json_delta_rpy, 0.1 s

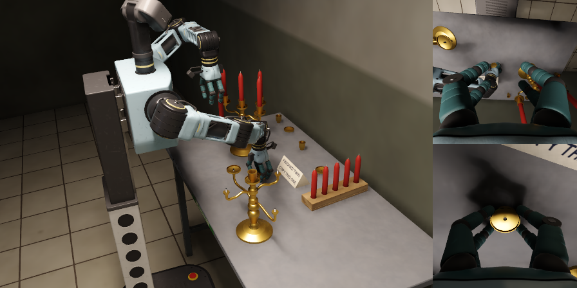R 465 62 775, 0 0 -100, 31 -95 0, 34, tips 19 -24 131, 19 26 132, -19 28 132, -19 -27 131. L 302 120 1140, 0 0 -100, -11 99 0, 50, tips 19 33 131, 19 -33 131, -19 -33 131, -19 33 131. Base. Camera -106 -1393 1828, 23 84 -50, 95 -30 -7

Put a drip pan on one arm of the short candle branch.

{"right": {"grip": 0.15, "thumb": {"thumb_x": 0.0, "thumb_y": 7.7, "thumb_z": -2.4}, "index": {"index_x": 0.0, "index_y": -11.5, "index_z": -4.4}, "middle": {"middle_x": 0.0, "middle_y": -11.5, "middle_z": -4.4}, "ring": {"ring_x": 0.0, "ring_y": 11.7, "ring_z": -4.5}}}
